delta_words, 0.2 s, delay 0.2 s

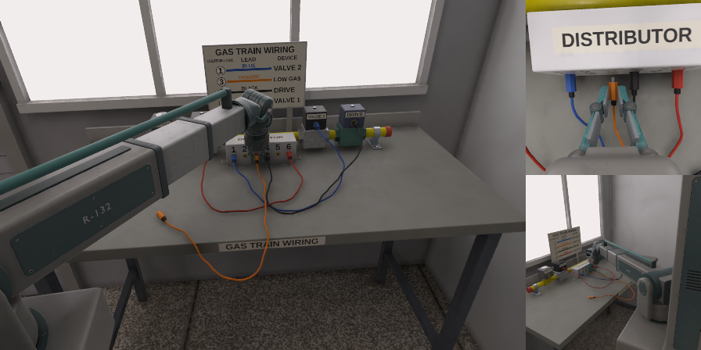R -32 508 967, -3 90 44, 100 0 7, 14. Base. Camera 558, -1 51 86, 100 3 0

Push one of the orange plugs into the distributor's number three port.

R left 2 away 19 tipaway 0 close 14 B500500500
